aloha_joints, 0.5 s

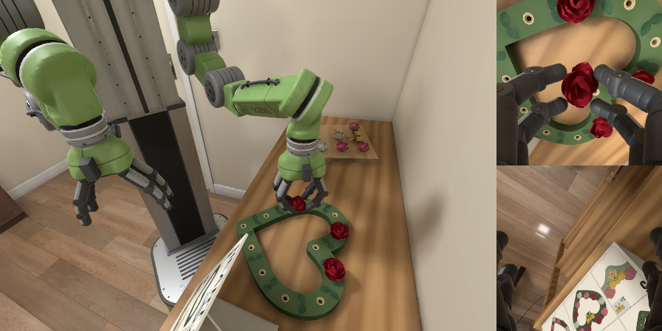R joints -16 -45 95 68 107 162 52, 387 -107 209, 0 0 -100, 31 95 0, 126, tips 18 -74 147, 18 74 147, -18 74 147, -18 -74 147. L joints 4 -17 73 49 49 -134 -69, 493 230 118, -1 0 -100, 40 92 0, 24, tips 19 20 145, 18 -19 145, -18 -19 145, -18 19 144. Torso joints 744. Base. Camera 789 -29 512, -73 34 -58, 48 87 -8
[0.076, -0.300, 1.279, 0.857, 0.857, -2.331, -1.201, 0.19, 0.019, 0.020, 0.145, 0.018, -0.019, 0.145, -0.018, -0.019, 0.145, -0.018, 0.019, 0.144, -0.287, -0.793, 1.656, 1.194, 1.873, 2.834, 0.903, 1.00, 0.018, -0.074, 0.147, 0.018, 0.074, 0.147, -0.018, 0.074, 0.147, -0.018, -0.074, 0.147, 0.744, 0.000, 0.000, 0.000]

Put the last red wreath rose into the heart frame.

[-0.165, -0.034, 1.152, 0.672, 0.811, -2.254, -1.131, 0.07, 0.019, 0.017, 0.144, 0.018, -0.014, 0.143, -0.018, -0.013, 0.143, -0.018, 0.014, 0.143, -0.287, -0.794, 1.656, 1.195, 1.874, 2.834, 0.903, 1.00, 0.018, -0.074, 0.147, 0.018, 0.074, 0.147, -0.018, 0.074, 0.147, -0.018, -0.074, 0.147, 0.744, 0.000, 0.000, 0.000]
